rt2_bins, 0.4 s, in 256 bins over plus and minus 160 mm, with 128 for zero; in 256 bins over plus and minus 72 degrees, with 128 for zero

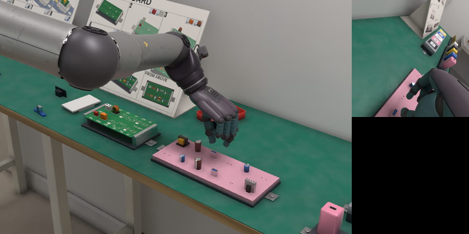R 629 160 71, 0 0 -100, 89 -45 0, 8, tips 15 30 124, 16 63 126, 6 44 74, -10 40 66, -21 39 59. Camera 523 -934 726, 0 88 -48, 100 0 0

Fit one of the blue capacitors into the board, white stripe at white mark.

0 160 102 124 128 129 114 232 128 128 128 128 128 128 128 128 128 128 128 128 128 128 128
